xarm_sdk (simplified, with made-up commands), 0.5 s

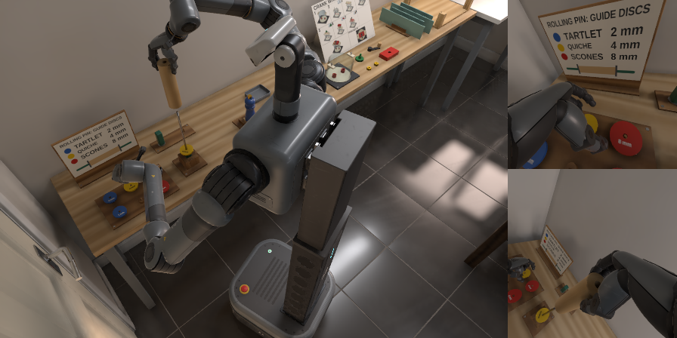R 527 -64 1278, 1 0 -100, 100 7 1, 39, tips 17 17 124, 26 74 124, 6 72 124, -13 42 57. L 619 150 874, 8 -42 -90, -94 -33 7, 43, tips 17 -6 124, 27 -86 125, 6 -44 75, -13 -41 67. Base. Camera -250 593 1974, 35 -51 -78, -84 -54 -2
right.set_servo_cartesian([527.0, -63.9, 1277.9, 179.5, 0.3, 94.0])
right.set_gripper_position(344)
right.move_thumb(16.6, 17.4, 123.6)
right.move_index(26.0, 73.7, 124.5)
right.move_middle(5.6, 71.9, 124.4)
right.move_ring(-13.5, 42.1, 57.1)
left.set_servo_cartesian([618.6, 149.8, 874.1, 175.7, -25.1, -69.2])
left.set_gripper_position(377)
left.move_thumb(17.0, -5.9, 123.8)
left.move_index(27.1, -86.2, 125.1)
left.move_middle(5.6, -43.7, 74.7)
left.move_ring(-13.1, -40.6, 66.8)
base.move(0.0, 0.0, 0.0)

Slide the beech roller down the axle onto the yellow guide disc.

right.set_servo_cartesian([518.0, -55.4, 1275.4, 179.7, 0.2, 94.0])
right.set_gripper_position(216)
right.move_thumb(20.4, 54.4, 111.4)
right.move_index(24.0, 53.1, 119.2)
right.move_middle(5.6, 52.5, 117.2)
right.move_ring(-13.2, 41.3, 57.5)
left.set_servo_cartesian([633.1, 176.8, 866.2, 176.1, -24.8, -60.8])
left.set_gripper_position(379)
left.move_thumb(16.9, -6.0, 123.8)
left.move_index(26.7, -85.4, 125.1)
left.move_middle(5.6, -43.7, 74.9)
left.move_ring(-13.2, -40.7, 66.4)
